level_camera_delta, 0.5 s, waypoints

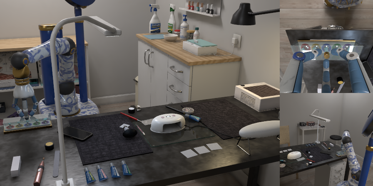R -511 600 1309, 0 100 -2, 98 -1 -19, 30, tips 0 -23 146, 20 11 146, -20 11 146. Base. Camera 1418, 0 35 94, 100 0 0

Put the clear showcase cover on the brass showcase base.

R500487500500500500506t500494500i504502500m496503500 B500500500
